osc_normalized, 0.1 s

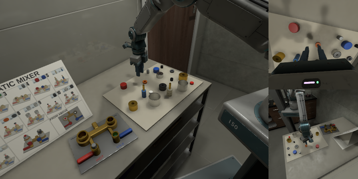R 302 -576 91, 0 0 -100, -77 -64 0, 30. Base. Camera 542 142 571, -21 -76 -62, -94 32 -8

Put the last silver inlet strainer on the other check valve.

[-0.096, -0.105, -0.010, -0.006, -0.009, -0.012, 0.45, 0.000, 0.000, 0.000]
